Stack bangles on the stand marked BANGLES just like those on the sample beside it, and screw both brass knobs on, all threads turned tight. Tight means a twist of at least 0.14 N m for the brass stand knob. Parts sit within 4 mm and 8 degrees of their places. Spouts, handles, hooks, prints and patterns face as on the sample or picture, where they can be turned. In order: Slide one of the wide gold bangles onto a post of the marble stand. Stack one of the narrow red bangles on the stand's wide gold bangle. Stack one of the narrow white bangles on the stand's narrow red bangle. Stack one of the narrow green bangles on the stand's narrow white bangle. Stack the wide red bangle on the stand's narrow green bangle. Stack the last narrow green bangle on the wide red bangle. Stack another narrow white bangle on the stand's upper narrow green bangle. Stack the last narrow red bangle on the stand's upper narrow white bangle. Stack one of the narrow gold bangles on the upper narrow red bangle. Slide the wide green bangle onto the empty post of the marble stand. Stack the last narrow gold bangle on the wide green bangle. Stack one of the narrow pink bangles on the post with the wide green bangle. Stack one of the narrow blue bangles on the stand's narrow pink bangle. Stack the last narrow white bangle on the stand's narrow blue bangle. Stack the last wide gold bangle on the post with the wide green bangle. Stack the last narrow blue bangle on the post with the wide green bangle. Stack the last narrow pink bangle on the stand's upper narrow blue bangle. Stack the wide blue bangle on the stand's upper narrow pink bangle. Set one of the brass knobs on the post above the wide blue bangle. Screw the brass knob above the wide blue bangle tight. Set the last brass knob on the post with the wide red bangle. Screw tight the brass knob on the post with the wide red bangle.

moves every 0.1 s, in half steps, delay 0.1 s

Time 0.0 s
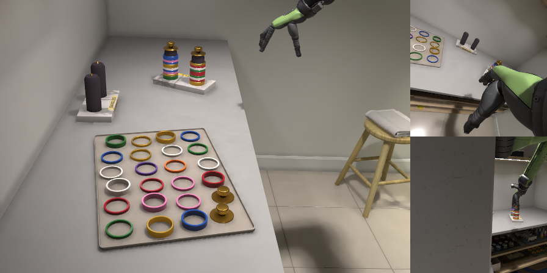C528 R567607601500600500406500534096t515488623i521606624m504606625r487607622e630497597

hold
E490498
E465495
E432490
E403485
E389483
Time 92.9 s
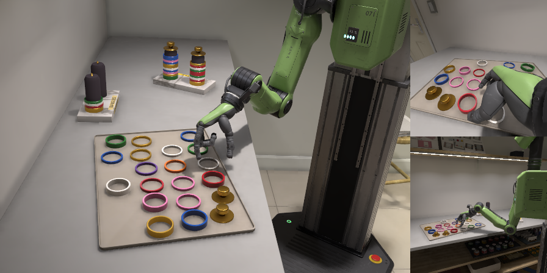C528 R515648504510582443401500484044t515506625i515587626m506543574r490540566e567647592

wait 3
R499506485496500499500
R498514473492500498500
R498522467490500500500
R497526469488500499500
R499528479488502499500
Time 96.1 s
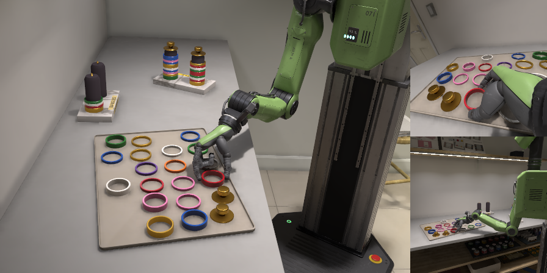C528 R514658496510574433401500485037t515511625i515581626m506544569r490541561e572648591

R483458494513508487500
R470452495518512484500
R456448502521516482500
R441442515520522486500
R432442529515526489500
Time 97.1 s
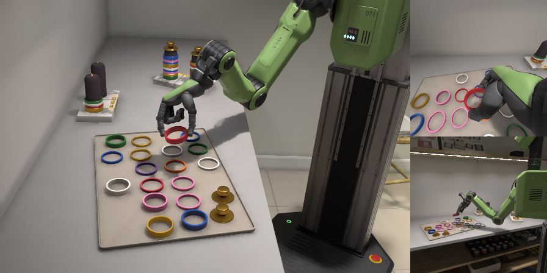C528 R488633508500583445404514522037t515511625i515581626m506544569r490541561e542634581

R433474575495530513500
R433478575495530511500
R435480575498530510500
R437480578498530510500
R437482578500532508500
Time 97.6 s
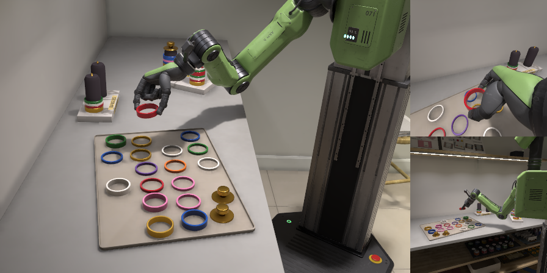C528 R470627526477580445412506546037t515511625i515581626m506544569r490541561e531628597

R438484580501532506500
R438482580501532506500
R440484580501532506500
R440486580501532504500
R440486582501532504500
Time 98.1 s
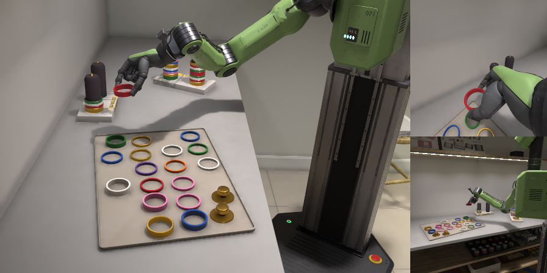C528 R450622549454577456431501573037t515511625i515581626m506544569r490541561e523619610

R442486583501532504500
R442490583501532504500t501505500
R444494583499532504500
R446498580497530503500
R450500573497528503500
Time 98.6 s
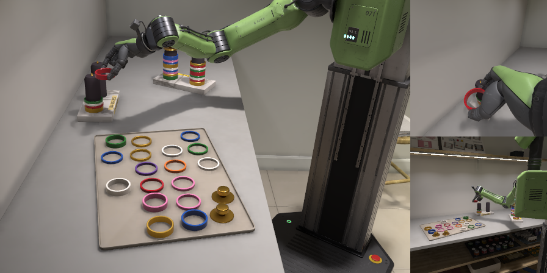C528 R433619572440575473457498590037t516511625i515581626m506544569r490541561e517610616

R462502557498520501500
R477504538498514501500
R489502520
hold
hold
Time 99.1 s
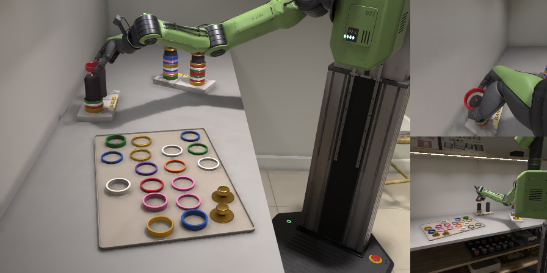C528 R424620586435574481472500596037t516511625i515582626m506544569r490541561e515605618

hold
hold
hold
R490506508
R480516514
R485524513
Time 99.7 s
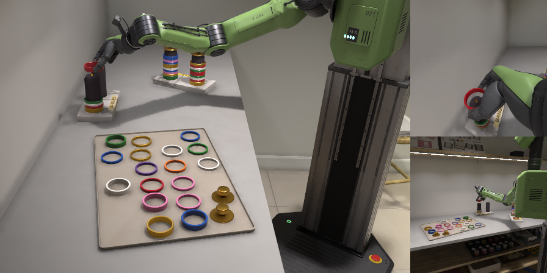C528 R422621587435574481472500596037t516511625i515582626m506544569r490541561e515605618

R492526506
R498526501500498500500
R500524500
R500524500500496500500
R500526500
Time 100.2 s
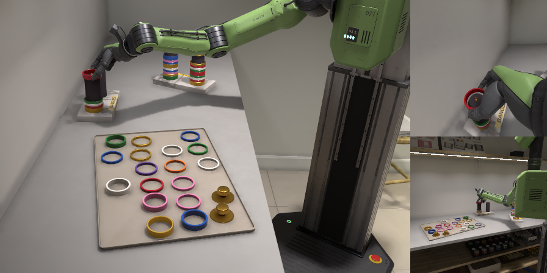C528 R421628588436574480471500596037t516511625i515582626m506544569r490541561e516607618

R500536500500494502500
R502548500500492502500
R501556502500490500500
R500554502500490500500
R500542500500490500500
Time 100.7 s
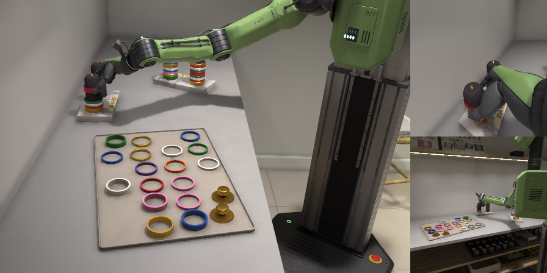C528 R421640589437573476464500593037t516511625i515582626m506544569r490541561e519610621

R500530500500492500500
R500516500
hold
Rt499504499i500496499
hold
Rt500503500i501497500
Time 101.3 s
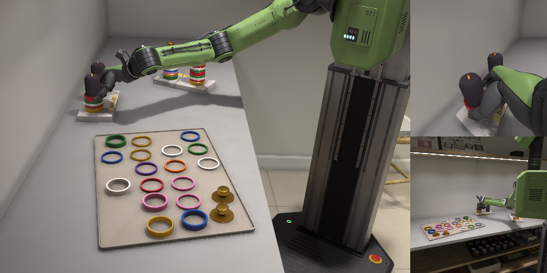C528 R420646589438573473460500592037t516511625i515582625m506544569r490541561e521612622

Rt500501500i500499500
Rt501499501i500501501
Rt501498500i500502500
Rt501497500i500503500
Rt500496500i500504500
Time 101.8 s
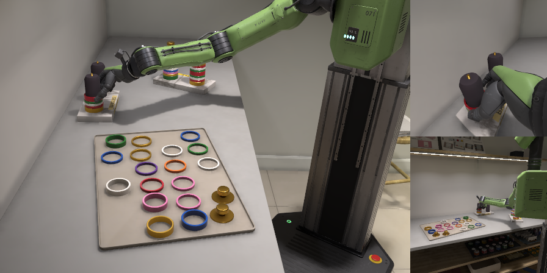C528 R420646588438573473460500592039t516509625i515583626m506544569r490541561e521612622

Ri500504500m500500503r500499502
Rm500500504r500499504
Rm500500504r500499504
Rt499500500m500500503r500500503
hold
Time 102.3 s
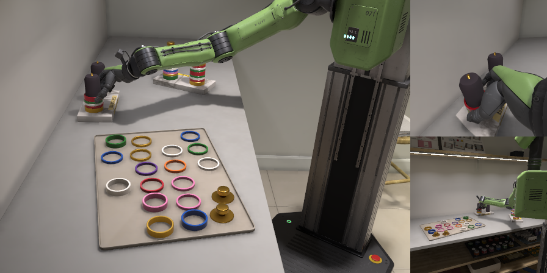C528 R420646588438573473460500592045t516505625i515588625m506543573r490540565e521612622

hold
R512490503500506500500i500498500
R523478507500512500500t500502500i500496500m500500498r500500498
R530470511500518500500t500499500i500499500m500500501r500500501
R536466513500520500500t500503500i500497500m500500499r500500499
R539468507506512501500t500500499i500502500m500500501r500500501
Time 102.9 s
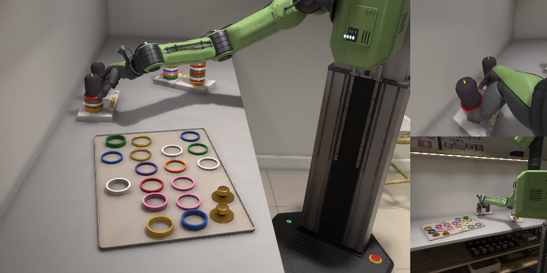C528 R425642590435573478468500595043t515506625i515585625m506543573r490540565e521611624

R541474501512500501500
R547482491516486500500t500499500
R555490476519474498500
R562498465519468496500
R563504459515466495500
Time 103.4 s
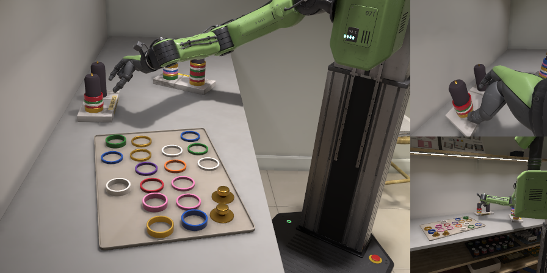C528 R437635589436575484463489592044t515506624i515587625m506543574r490540566e522609632

R564506453513466497500
R567508452509464496500
R569510450507464496500
R572510449505464495500
R572510449503464495500
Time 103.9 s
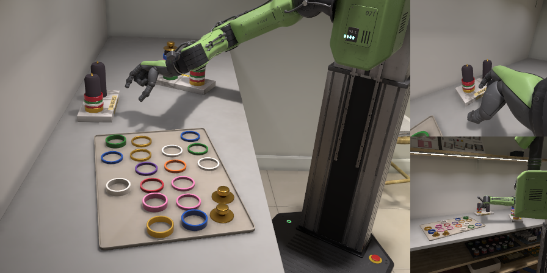C528 R456637577445579473435480573044t515506625i515587625m506543574r490540566e526608640

R573510449501462494500
R576512448499462494500
R578512448496464493500
R580512449494464492500
R579512451491464494500
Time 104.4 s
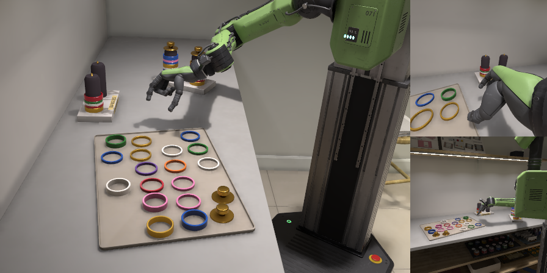C528 R477640562461582457413483547044t515506625i515587625m506543574r490540566e530609644

R579514453489464493500
R580516455486466491500
R578520457484470490500
R570524463484474490500
R551528475488480491500
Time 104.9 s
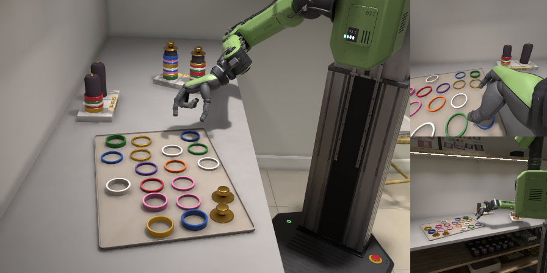C528 R497643550482579441402492520044t515506625i515587625m506543574r490540566e539615648

R530528486492488492500
R514520495495494495500
hold
hold
hold
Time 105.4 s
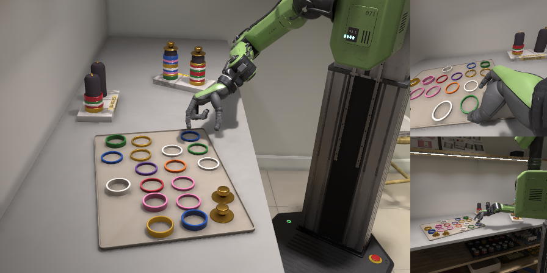C528 R507648545495574433400500507044t515506625i515587625m506543574r490540566e545619649

hold
R497502493500502500500
R496506483500504500500
R492512471
R489518467
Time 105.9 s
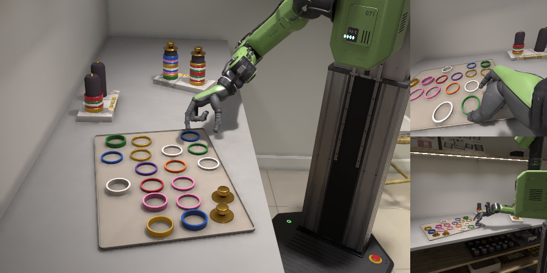C528 R506649542494574433400500509044t515506625i515587625m506543574r490540566e548623646

R489526469
R491532475500496500500
R494530488
R499524498500496500500
R500520500500496500500
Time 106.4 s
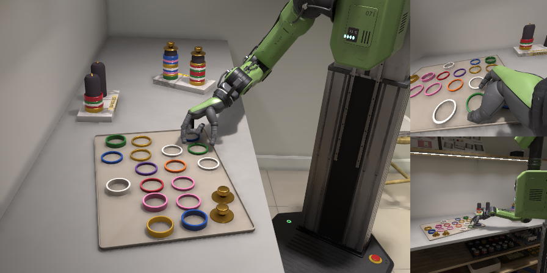C528 R504657536495574433400500507044t515506625i515587625m506543574r490540566e555634637

R500518500
R500512500
hold
hold
Rt500502500i500496500
Rt500503500i500495500
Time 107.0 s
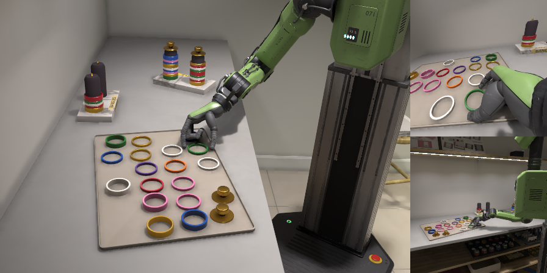C528 R504660536497574433400500505043t515507625i515587625m506543574r490540566e557634637

hold
R500500500t500503500i500495500
Ri500495500
Rt500503500i500495500
Rt500501500i500498500
Rm500500498r500500499
Rt500502500i500498500r500500498
Rm500500498
Rm500500498r500500498
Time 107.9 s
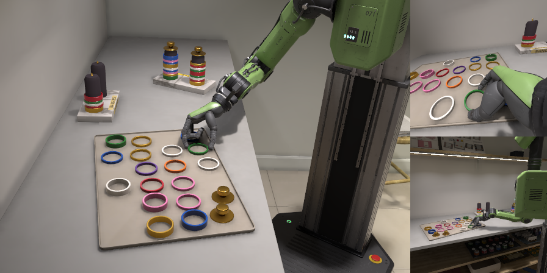C528 R504660536497574433400500505037t516510625i515580626m506543572r490540564e557634637

hold
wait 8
R502482500500502500500
R498460501500508500500
R477444509500518500500
R457442519500526500500
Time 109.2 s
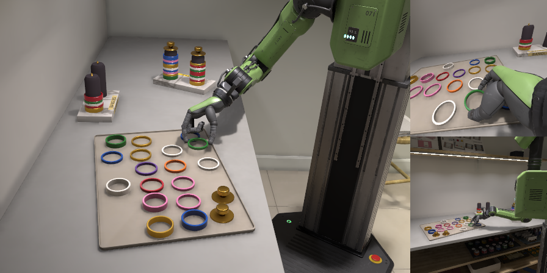C528 R503654537494574433400501510037t516510625i515580626m506543571r490540563e555634637

R438448527502532500500
R427456532504536501500
R424462536504538501500
R425466538502538500500
R425466540501538502500
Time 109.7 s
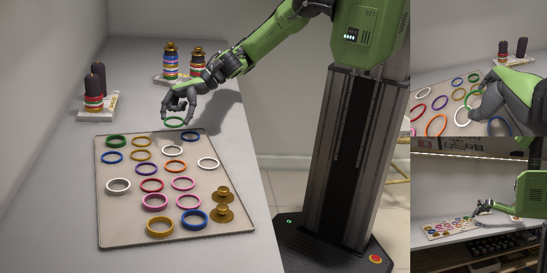C528 R485642545473575440409500541037t515510625i515580626m506543571r490540563e540626634

R425466540501538502500
R424466542501538502500
R424466546501538502500
R423464548501538504500
R422464552501536504500
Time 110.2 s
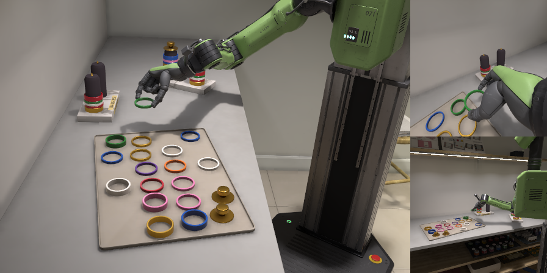C528 R463633557452575454429498571037t516510625i515580626m506543571r490540563e530620628

R419462555501536504500
R419462557500536502500
R418462559500534502500
R420464561500530502500
R421472564498528500500
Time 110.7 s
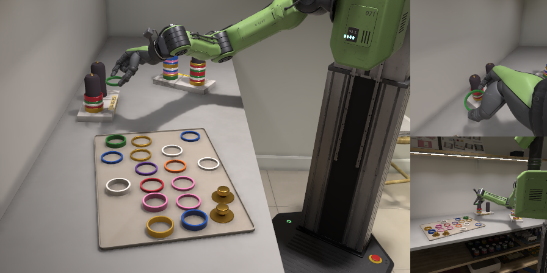C528 R442624571439574471453497588037t516510625i515580626m506543571r490540563e521612622

R426480561496524499500
R444490546496518499500
R464496533498510500500
R484500517500504500500
R497500505500502500500
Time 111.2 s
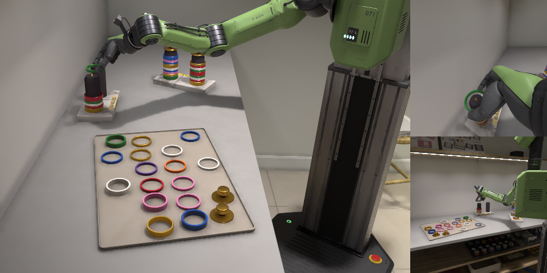C528 R424620585435574481472500596037t516510625i515580626m506543571r490540563e515606618

R502500500
hold
hold
R490506506
R482512514
R483520512
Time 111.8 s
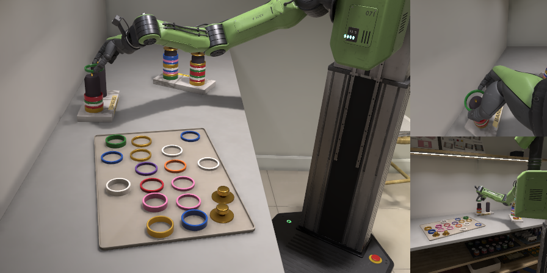C528 R423621587435574482472500596037t516510625i515580626m506543571r490540563e515605618

R490524508
R495524505500498502500
R500522502
R500520500500498500500
R500522500500498500500
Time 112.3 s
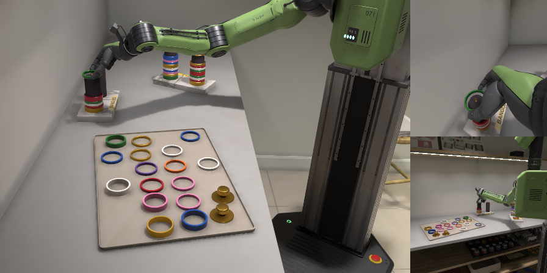C528 R421627589435574481471500596037t515510625i515580626m506543571r490540563e516606619

R500528500500496500500
R500536500500494500500
R500542500500494500500
R500546500500492500500
R500540500500492500500
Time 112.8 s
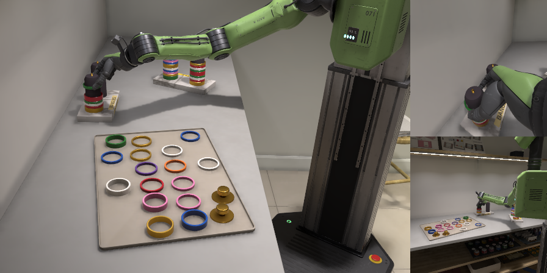C528 R420636589436574478467500594037t516510625i515580626m506543571r490540563e518609620

R500528500500494500500
R500514500
hold
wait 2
R502500500
hold
